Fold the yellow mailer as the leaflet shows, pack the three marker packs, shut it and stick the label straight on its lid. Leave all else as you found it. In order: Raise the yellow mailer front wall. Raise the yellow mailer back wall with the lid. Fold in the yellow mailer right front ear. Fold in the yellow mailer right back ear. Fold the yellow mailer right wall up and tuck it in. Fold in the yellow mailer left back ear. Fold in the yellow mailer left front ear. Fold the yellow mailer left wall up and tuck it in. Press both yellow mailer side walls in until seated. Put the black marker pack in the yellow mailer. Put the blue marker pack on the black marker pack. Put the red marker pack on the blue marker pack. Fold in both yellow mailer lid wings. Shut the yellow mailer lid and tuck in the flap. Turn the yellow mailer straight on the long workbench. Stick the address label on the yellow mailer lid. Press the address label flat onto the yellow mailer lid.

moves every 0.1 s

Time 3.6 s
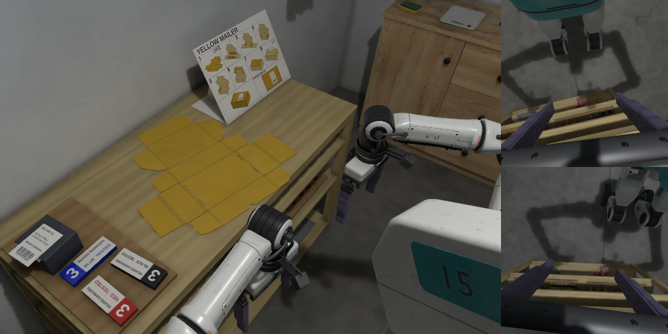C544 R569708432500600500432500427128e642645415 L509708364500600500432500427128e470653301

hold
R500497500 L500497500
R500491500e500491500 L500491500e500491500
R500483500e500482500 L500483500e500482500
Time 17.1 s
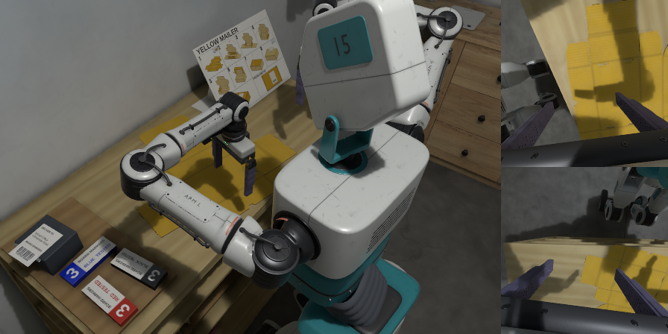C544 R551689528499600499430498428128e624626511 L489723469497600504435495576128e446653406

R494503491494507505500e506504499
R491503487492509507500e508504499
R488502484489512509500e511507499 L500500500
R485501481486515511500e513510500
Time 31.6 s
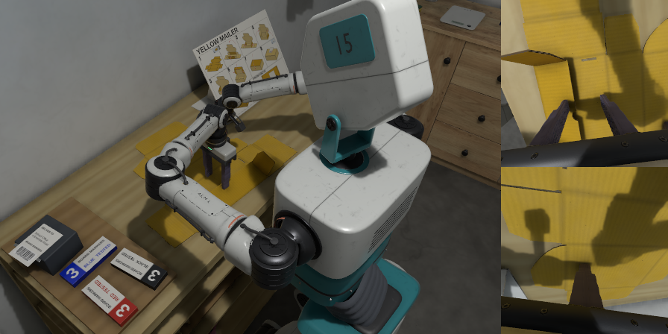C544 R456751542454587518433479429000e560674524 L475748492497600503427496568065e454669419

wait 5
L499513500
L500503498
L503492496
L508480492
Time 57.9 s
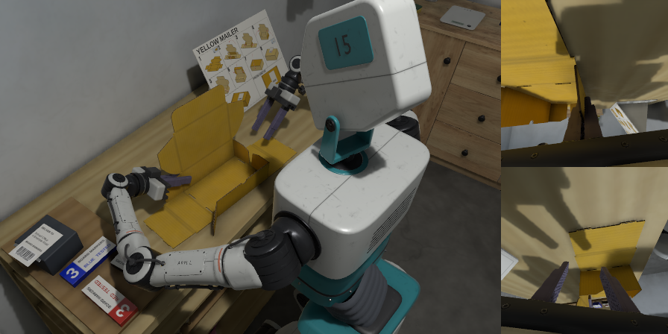C544 R512741541451577459545482413066e608685529 L453744490563550559428509569002e444706384

R517506500502538476500
R518506499502539476500
R520505498502539476500e500485502
R521505498501539475500
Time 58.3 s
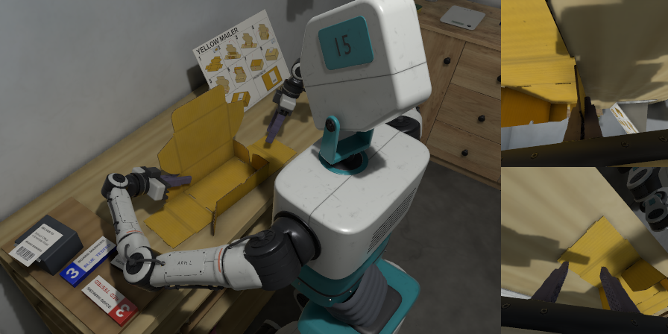C544 R520743540467594487483480403066e615679529 L453744490563550559428509569002e444706384

R521505498501539475500
R518504498502533479500
R510502499501518489500
hold
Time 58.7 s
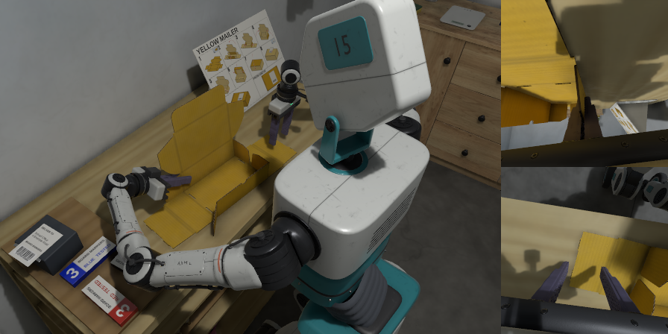C544 R527744539491600499438494421066e608677531 L453744490563550559428509569002e444706384

hold
hold
hold
R499500500
R498500499
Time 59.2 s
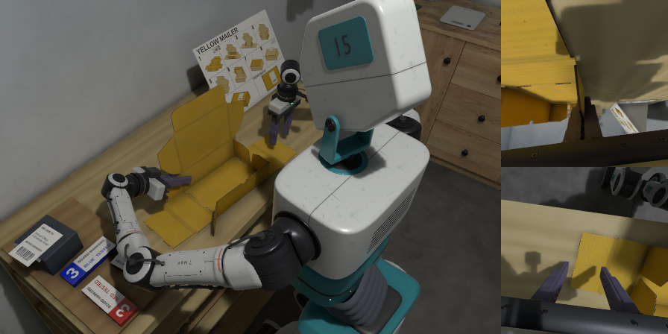C544 R527744539492600499438494422066e607677531 L453744490563550559428509569002e444706384

hold
hold
hold
R496493492501483499460
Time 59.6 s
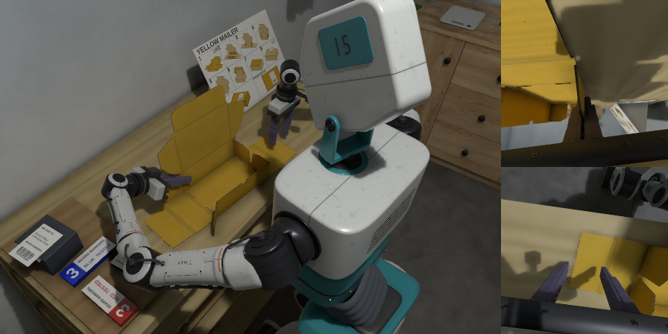C544 R527744539492600498441494420066e607677531 L453744490563550559428509569002e444706384

R492485484502467498460
R490482480502462498460
R491483480501461498460e487493502
R491483481502461498470e485490502
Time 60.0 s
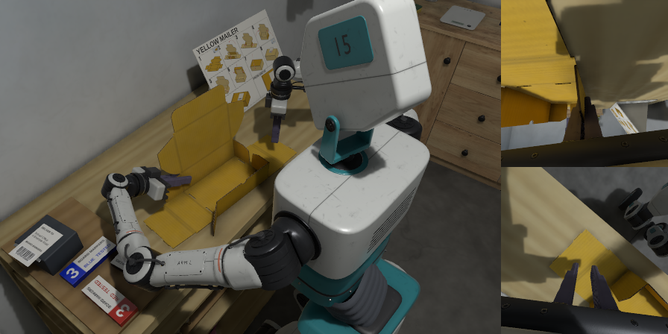C544 R523736530495600498495497400026e602675532 L453744490563550559428509569002e444705384

R491483481502461498500
R490483481502461498500
R490483481501462498500
R489485480501464499500
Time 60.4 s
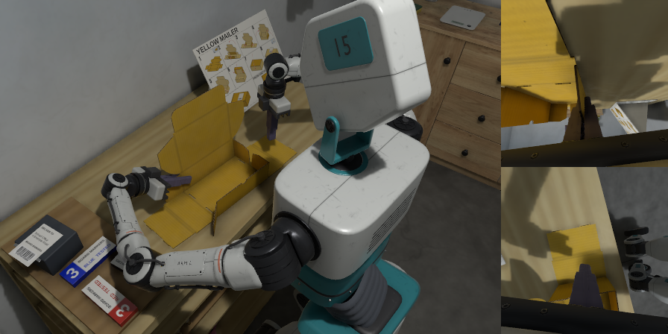C544 R519728521499600499551500414000e594671532 L453744490563550559428509569002e444706384

R486488478501469499500
R480495471501479499500
R476504468500490499500e469498497
R481515475500497500500
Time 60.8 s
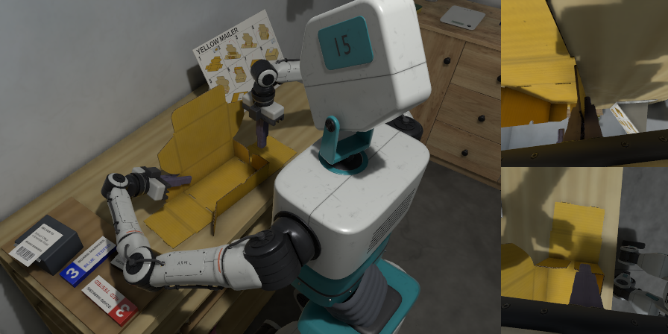C544 R510728509500600500572500431000e583670531 L453744490563550559428509569002e444706384

R489522487
R494520497
R495512502
R496508503
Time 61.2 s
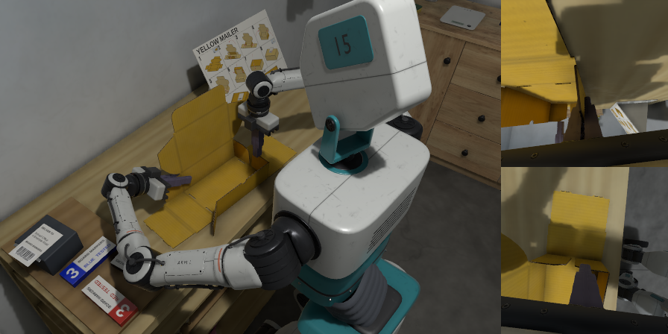C544 R508734508500600500572500430000e579673530 L453744490563550559428509569002e444705384

R498507502
R499508502
R500509501
hold
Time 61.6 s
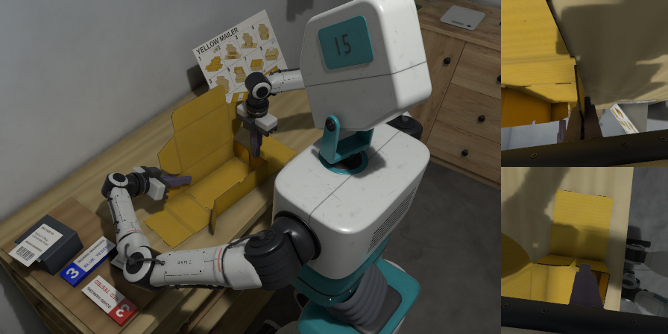C544 R506736509499600501572501430000e579674530 L453744490563550559428508569002e444705384

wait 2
R502506499
R502504498
R503503498
R503501498
R503499498
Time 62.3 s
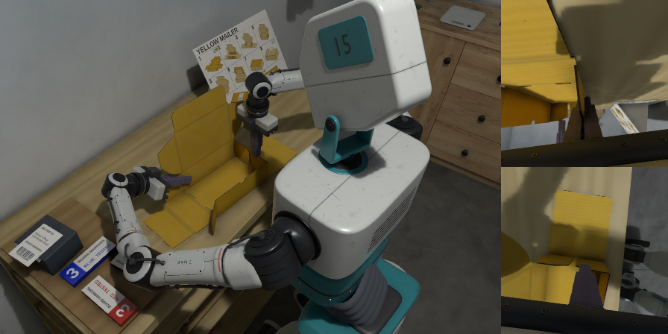C544 R507735508499600500572501430000e579674530 L453744490563550559429509569002e444705384

R504495498
R505490499500499499540
R508483508500500500540
R512479519499501500540
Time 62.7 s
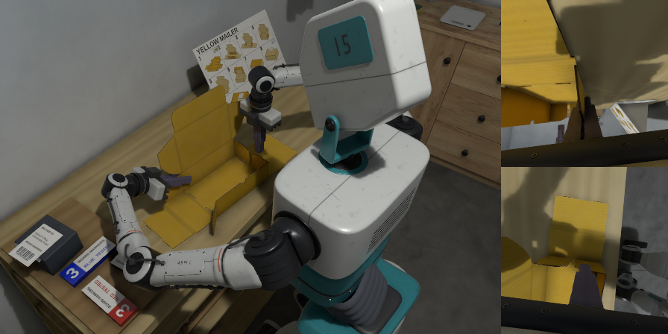C544 R510729510500600500572501430000e581672531 L453744490564549559429509569002e444705384

R518485530499503500540
R521496535500507500540
R518506531499517500537
R513512524499527500500e520502501
